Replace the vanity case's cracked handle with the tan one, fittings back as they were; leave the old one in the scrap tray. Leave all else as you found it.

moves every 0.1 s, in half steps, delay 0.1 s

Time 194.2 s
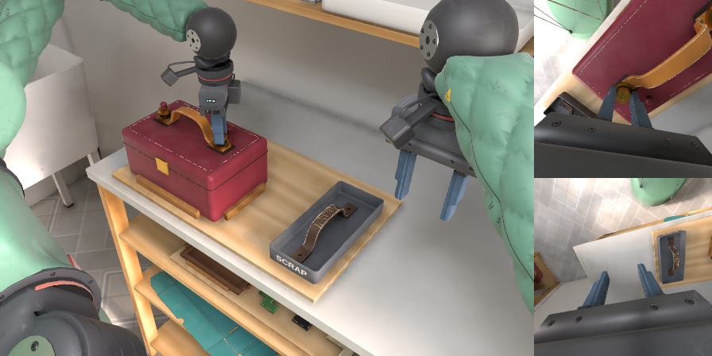C539 R546602360500600500423500564050e556599246 L473637451500600500518500598024e375574530

L496498501500610500500
L496498501500614500500e517540511
L496498501500614500500
L496498501500610500500e516538509
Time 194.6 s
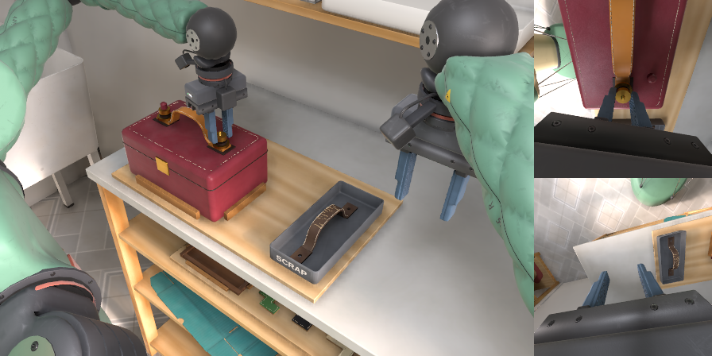C539 R546602360500600500423500564050e556599246 L473637451500600500585500553024e377582533

L496498501500612500500
L496498501500612500500e516538509
L496498501500614500500
L496498501500612500500e517536507
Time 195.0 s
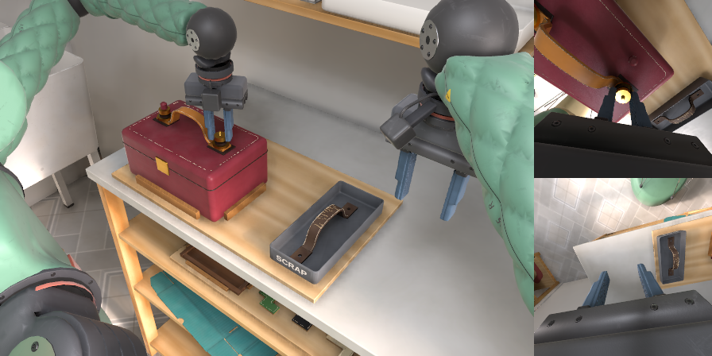C539 R546602360500600500423500564050e556599246 L473638451500600500597500474024e379590535

L496498501500614500500
L496498501500612500500e517534505
L496498501500610500500
L496498501500612500500e513534506
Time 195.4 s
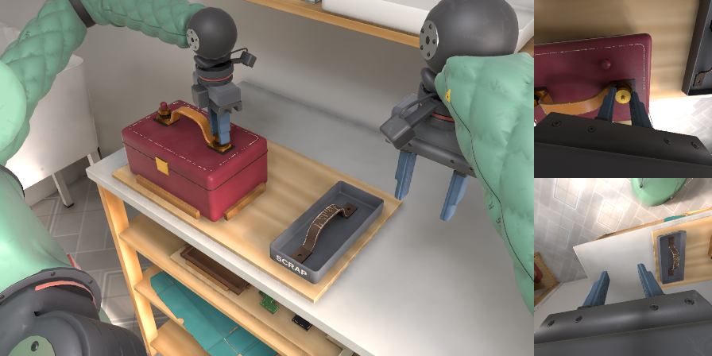C539 R546602360500600500423500564050e556599246 L473638451500600500545500411024e381597536

L496498501500600500510
L496498501500556500507
hold
L497498499500502500500
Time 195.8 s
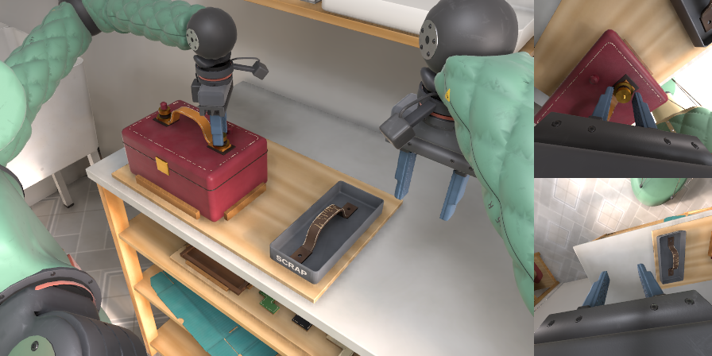C539 R546602361500600500423500564050e556599246 L472638451500600500491500400031e383602537

L499498498500488500500
L497498499500446500500e496486499
L497498499500406500500
L496496499502388499500e492470496
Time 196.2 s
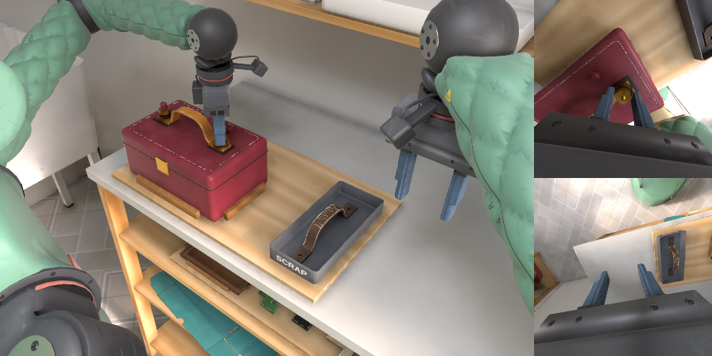C539 R546602360500600500423500564050e556599246 L472638451499600500516500401031e383601537

L496498501502386499500
L498496501499388498500e490472495
L498498501499388498500
L497496499500386500500e495470493
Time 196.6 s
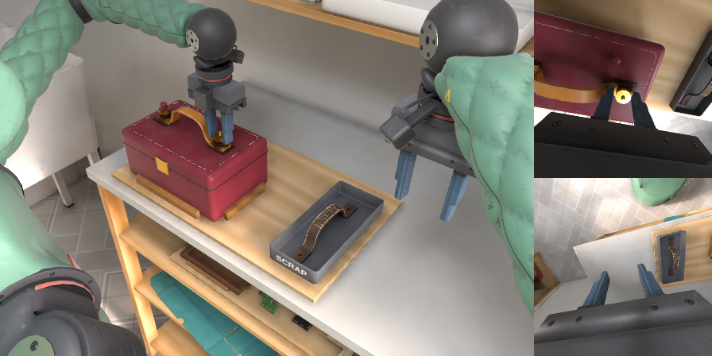C539 R546602360500600500423500564050e556599246 L472638451500600500584500446031e380594536

L497496499500386500500
L497498499500386500500e495468491
L498498501500388500500
L496496501500386500500e495468491
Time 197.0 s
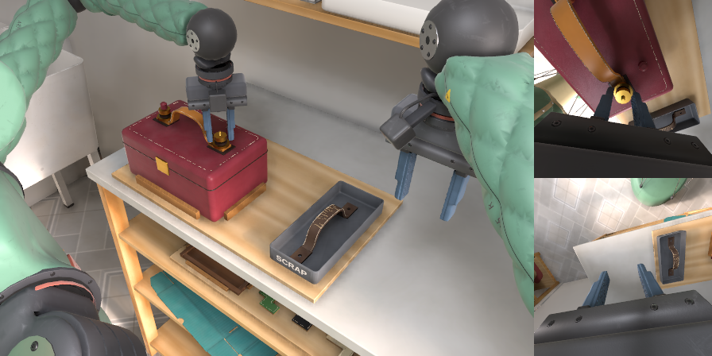C539 R546602360500600500423500564050e556599246 L473638451500600500596500527031e378587534

L496498499500390500500
L496498499500390500500e496468489
L498498501500390500500
L498496501500388500500e494468489
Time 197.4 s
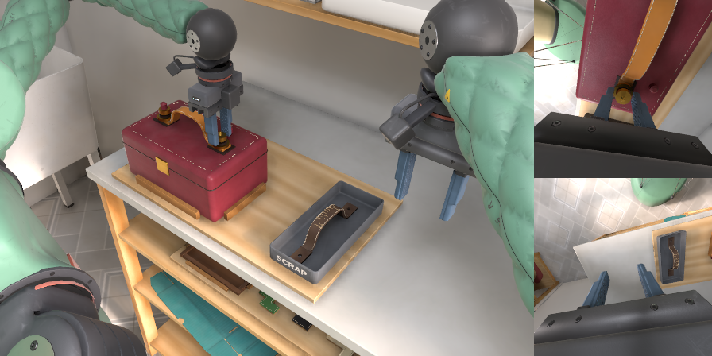C539 R546602360500600500423500564050e556599246 L472638451500600500546500589031e376579532

L497496499499388498500
L497496499502386499500e497464486
L498498501500386500500
L498498501500390500500e497464484
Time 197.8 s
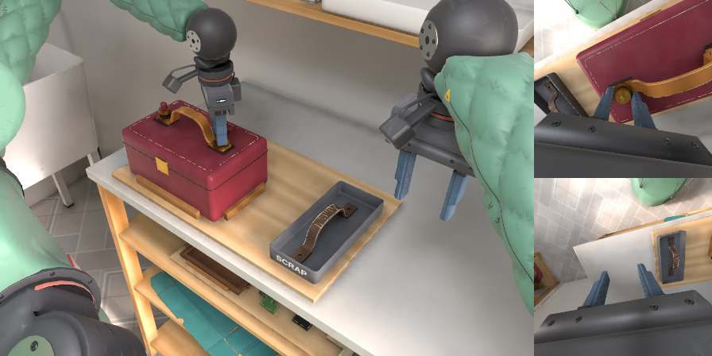C539 R546602360500600500423500564050e556599246 L472638451500600500465500594031e374571529

L496498501500386500500
L496496499500382500500e497456480
L497496499499380498500
L497498499502380499500e502456476
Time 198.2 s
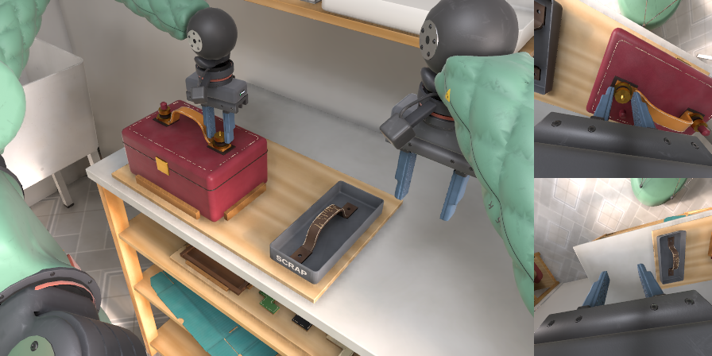C539 R546602360500600500423500564050e556599246 L472638451499600500407500536031e372563525

L496500501500382500500e501456472
L498496501500400500468
L498496501499446498500
hold
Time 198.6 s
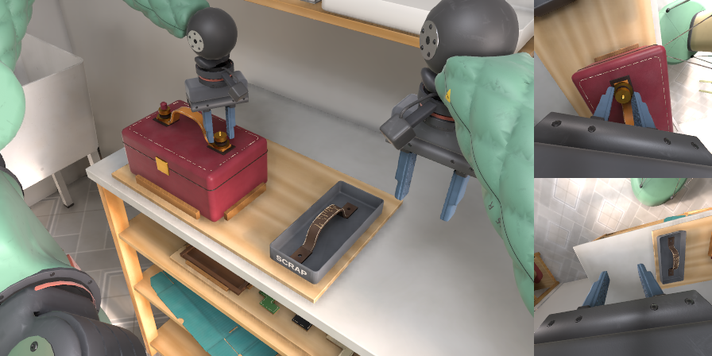C539 R546602360500600500423500564050e556599246 L473638451499600500408500461031e371553519

L496498501500498500500
hold
hold
hold
hold
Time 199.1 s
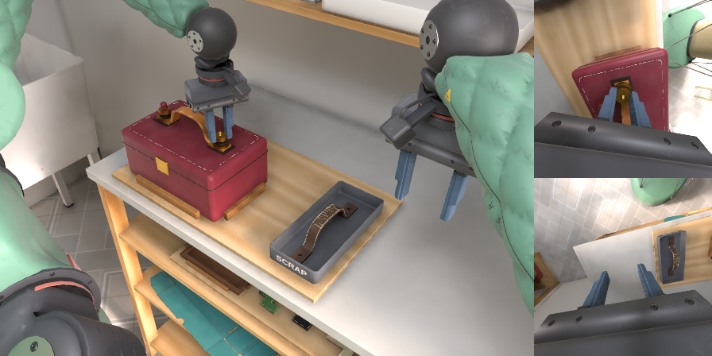C539 R546602360500600500423500564050e556599247 L473638451500600500409500458023e370552519

L496498499500550500500e513522513
L496498499500598500500
L496498501500616500500e516550528
L496498501500616500500
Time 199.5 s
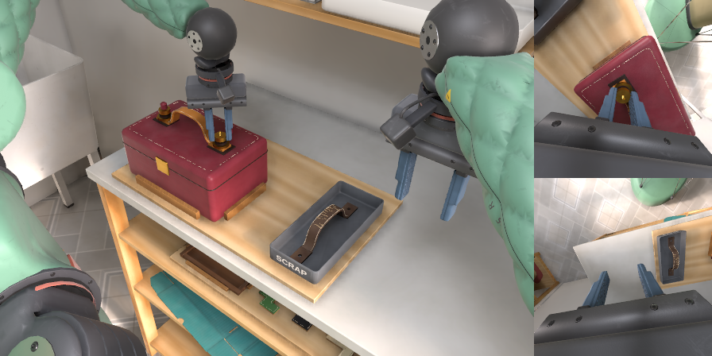C539 R546602360500600500423500564050e556599247 L473638451500600500400500502023e371557522

L496498501500618500500e517550526
L496498501500620500500
L497498499500620500500e518548521
L496498499500618500500
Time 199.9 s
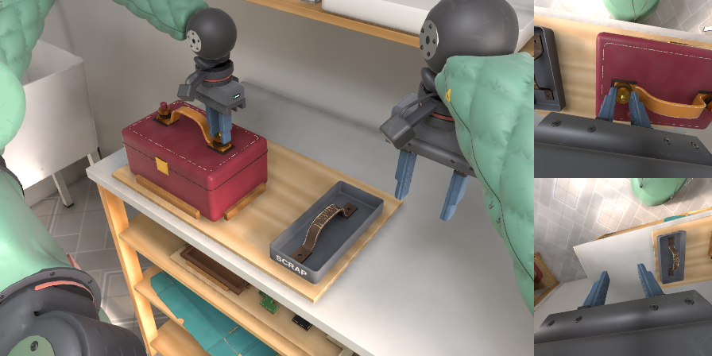C539 R546602360500600500423500564050e556598246 L473638451500600500436500577023e373566527

L496498499500618500500e517544518
L496498501500618500500
L496498501500618500500e516542516
L496498501500616500500
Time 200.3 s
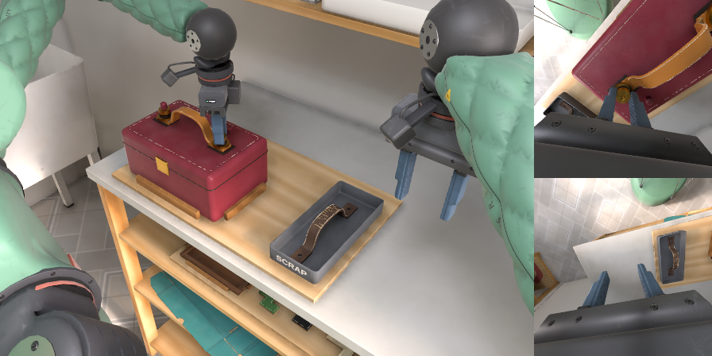C539 R546602360500600500423500564050e556599246 L473638451500600500517500599023e375575530

L496498501500616500500e518540511
L496498501500612500500
L496498501500614500500e518538509
L496498501500614500500
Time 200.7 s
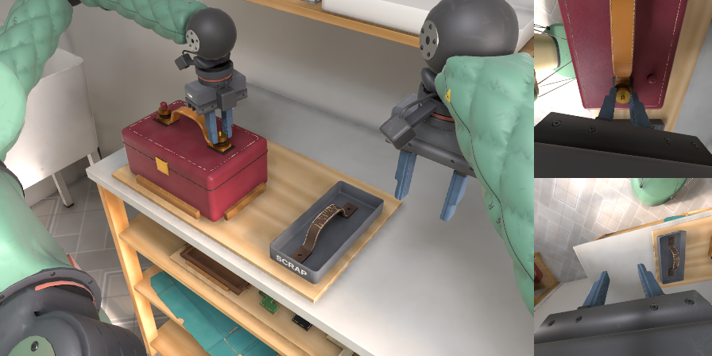C539 R546602360500600500423500564050e556599246 L473638451500600500585500552023e377583533

L496498501500592500500
L496498501500570500500e516524503
L496498501500558500500
L496498501500554500500
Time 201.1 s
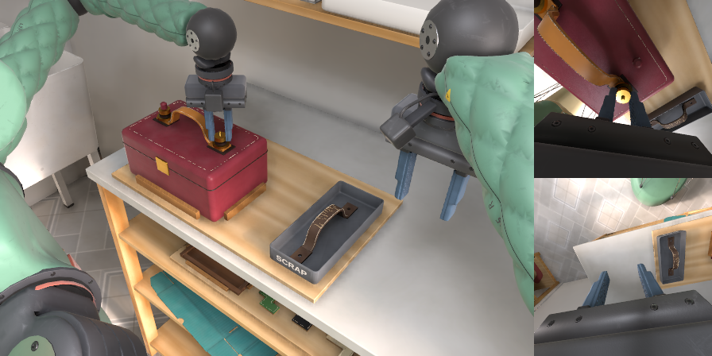C539 R546602360500600500423500564050e556599246 L473638451500600500600500491023e379589535

L496498501500554500500
L496498501500554500500e511518502
L496498501500554500500
L496498501500554500500
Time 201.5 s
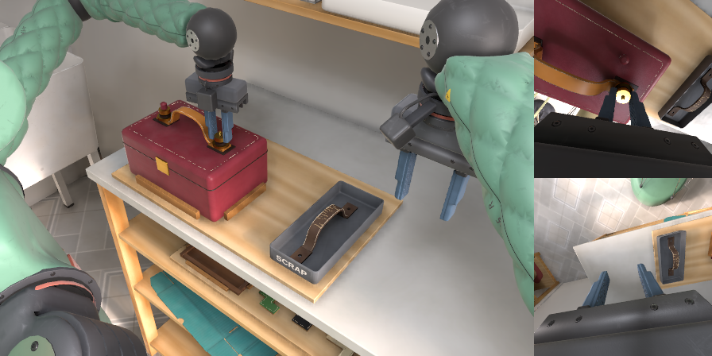C539 R546602360500600500423500564050e556599246 L473638451500600500588500453023e380593536

L496498501500554500500e511514501
L496498501500556500500
L496498501500554500500
L496498501500554500500
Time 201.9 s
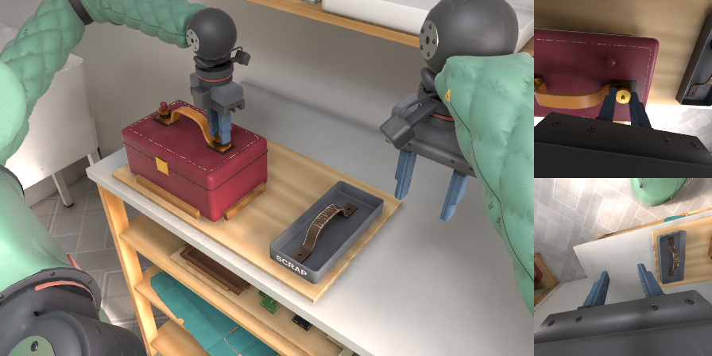C539 R546602360500600500423500564050e556599246 L473638451500600500563500423023e381595536

L496498501500542500500
L496498501500484500500
L496498499500470500500
hold
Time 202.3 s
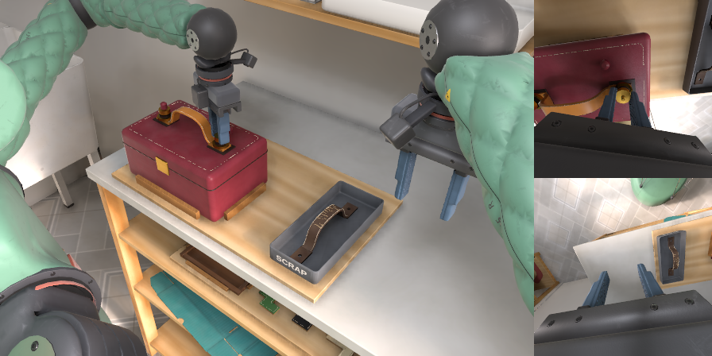C539 R546602360500600500423500564050e556599246 L473638451500600499556500417023e381598537

hold
hold
L498498501500496500510
hold
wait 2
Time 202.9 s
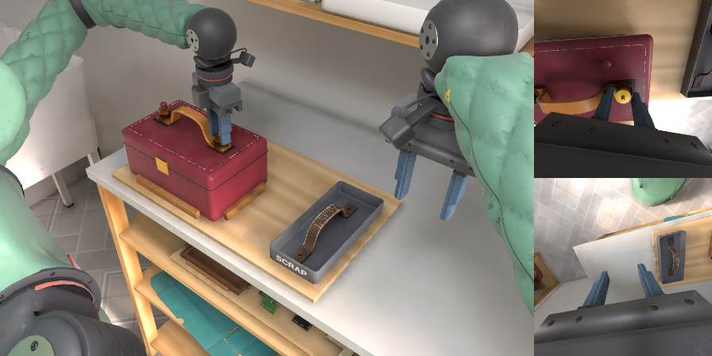C539 R546602360500600500423500564050e556599246 L473638451500600499557500418033e381598537

L497490499e502494499
L496470499e501482496
L497456503500500500492
L501460515
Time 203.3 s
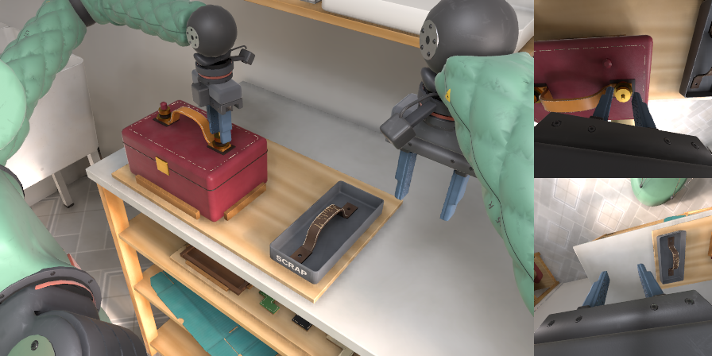C539 R546602360500600500423500564050e556599246 L473635451500600499558500418033e381595536

L505472532
L508486552
L510500558
L508514548
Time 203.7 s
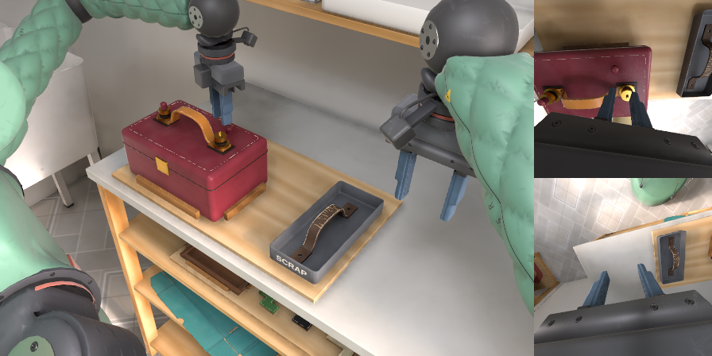C539 R546602360500600500423500564050e556599246 L474629457500600499557500418025e378595536

L504526530
L501532515e499516503
L499530503
L497516499
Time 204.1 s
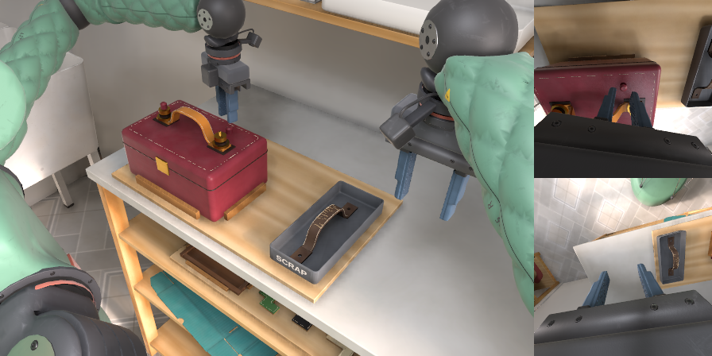C539 R546602360500600500423500564050e556599246 L476635465499600499557500418025e375599538

L496504499
hold
hold
L497508499
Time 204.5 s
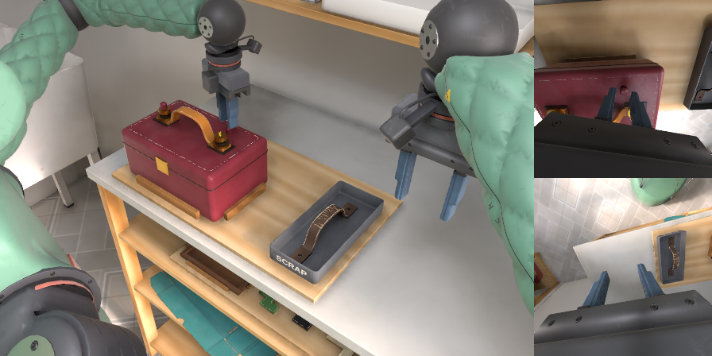C539 R546602360500600500423500564050e556599246 L476637465500600499557500418025e375600538

L497520499
L497522499502500499500
L498518501
L498510501
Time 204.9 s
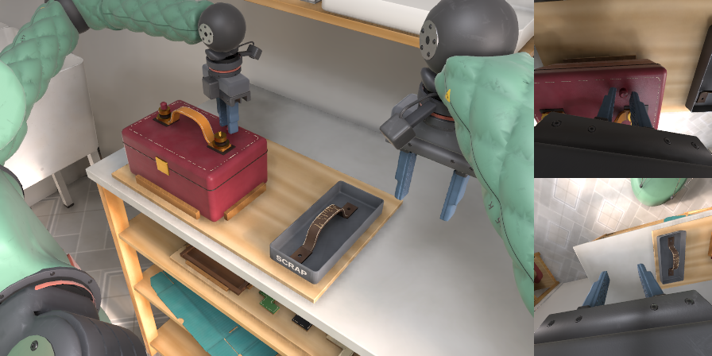C539 R546602360500600500423500564050e556599246 L476641465500600500557500418025e375601538

L498502501499500498475
hold
L496498501500502500500
hold
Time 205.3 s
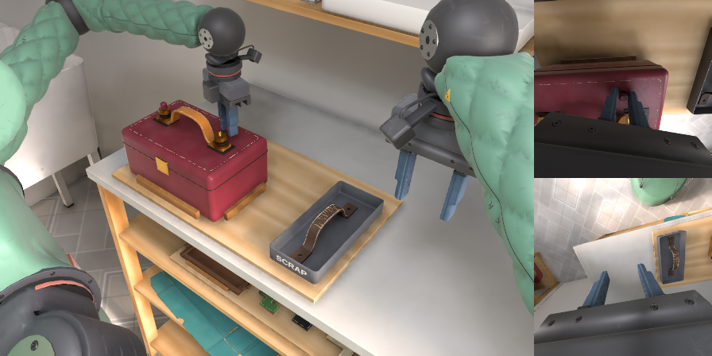C539 R546602360500600500423500564050e556599246 L476642465501600500557500418014e375602538

hold
L497498499
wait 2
L498476501
L497456499
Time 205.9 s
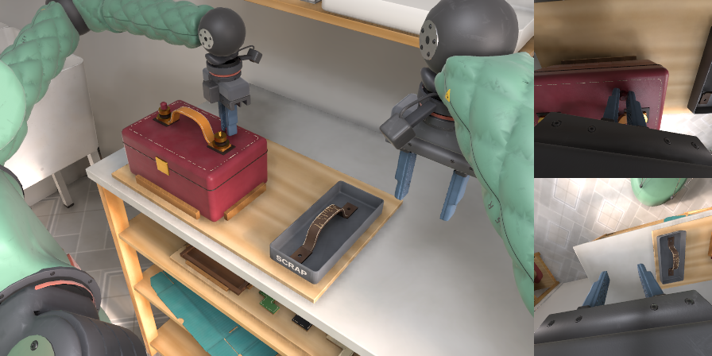C539 R546602360500600500423500564050e556599246 L476642465500600500557500418013e375602538

L495444491e510470492
L491450480
L487464458
L485486444
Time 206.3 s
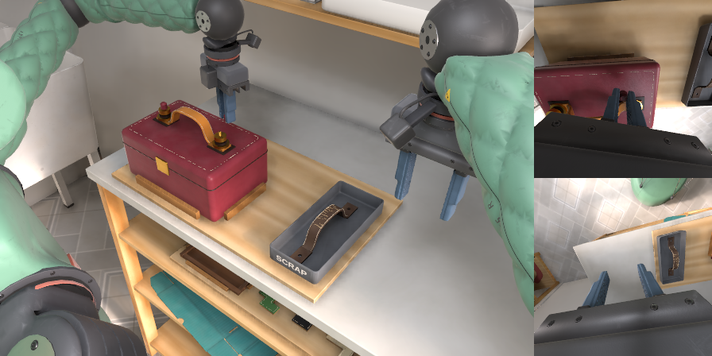C539 R546602360500600500423500564050e556599246 L475633463500600500557500418013e375597537

L485496446
L488498460
L490498478
hold
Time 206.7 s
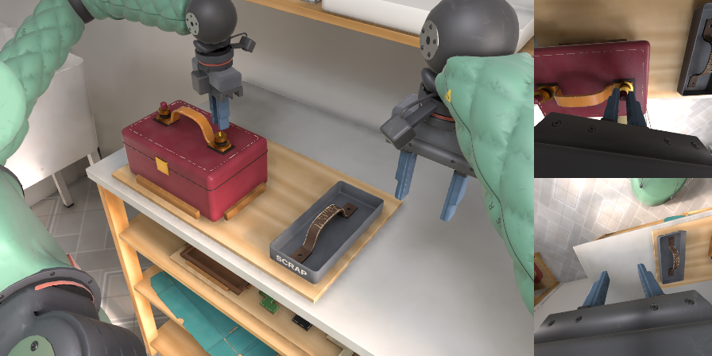C539 R546602360500600500423500564050e556599246 L473631452500600500557500418013e381594536

L496498499
hold
hold
hold
L498502501
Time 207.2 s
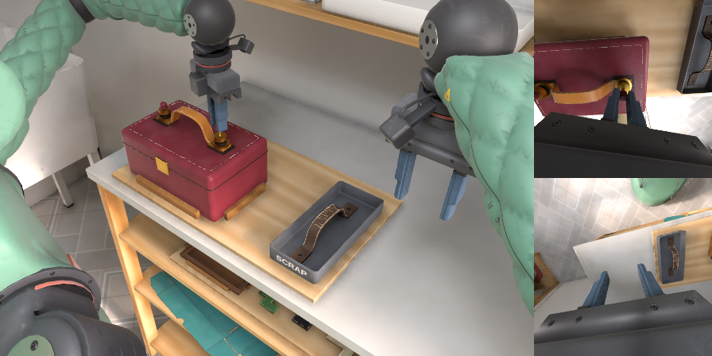C539 R546602360500600500423500564050e556599246 L472631451500600500557500418013e381594536

L498506501
L498506501
L496506499
L496506499
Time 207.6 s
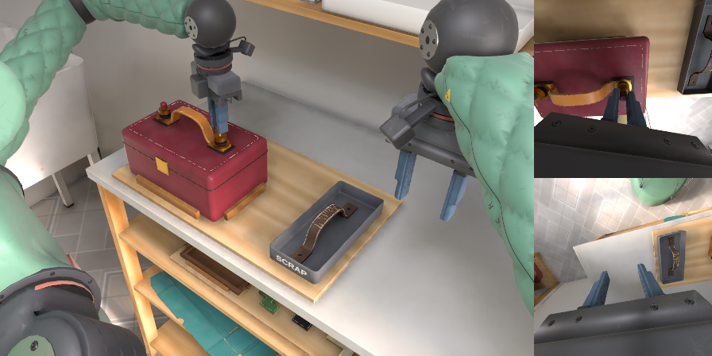C539 R546602360500600500423500564050e556599246 L473632451500600500557500418013e381595536

L497506499
L498506501
L498506501
hold
